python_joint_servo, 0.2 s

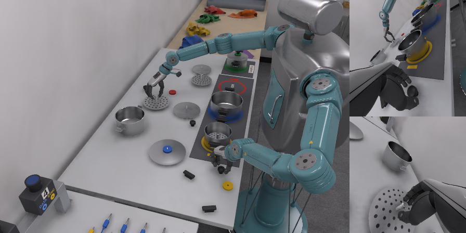R joints 74 34 -80 46 90 -41 -20, 658 -296 900, 0 -1 -100, 90 43 0, 28, tips 15 25 124, 21 68 126, 4 68 125. L joints 66 70 -99 126 49 -31 15, 346 207 882, 0 0 -100, -58 81 0, 40, tips 15 -20 124, 21 -74 126, 4 -74 126. Torso joints 361. Base. Camera 511 1084 1796, 3 -80 -60, -100 -3 0
right.servo_j([1.283, 0.588, -1.399, 0.809, 1.574, -0.708, -0.341])
right.gripper.move(0.028)
right.move_thumb(0.015, 0.025, 0.124)
right.move_index(0.021, 0.068, 0.126)
right.move_middle(0.004, 0.068, 0.125)
left.servo_j([1.159, 1.226, -1.733, 2.206, 0.858, -0.550, 0.267])
left.gripper.move(0.040)
left.move_thumb(0.015, -0.020, 0.124)
left.move_index(0.021, -0.074, 0.126)
left.move_middle(0.004, -0.074, 0.126)
torso.move(0.361)
base.move(0.000, 0.000, 0.000)

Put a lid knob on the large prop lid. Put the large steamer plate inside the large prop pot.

right.servo_j([1.273, 0.578, -1.392, 0.791, 1.580, -0.701, -0.359])
right.move_middle(0.004, 0.069, 0.126)
left.servo_j([1.144, 1.221, -1.734, 2.197, 0.839, -0.541, 0.275])
left.move_thumb(0.015, -0.020, 0.125)
left.move_middle(0.004, -0.075, 0.126)
